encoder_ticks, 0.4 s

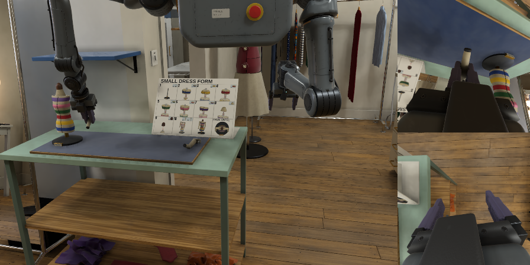R joints -17 6 -10 121 14 -74 -2, 429 -219 959, 50 0 -87, 0 -100 0, 94. L joints -13 107 -63 104 13 -2 -80, 267 615 953, 45 1 -89, -4 100 0, 16. Torso joints 573. Base. Camera -1128 17 1327, 95 9 -30, 8 -100 -4
1859,2112,1931,3428,2204,1203,2024,94,1898,3266,1334,3236,2199,2029,1134,16,573,0,0,2048

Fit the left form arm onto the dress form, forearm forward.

1860,2113,1930,3428,2205,1203,2024,94,1933,3123,1320,2940,2418,2242,1090,0,573,0,0,2048
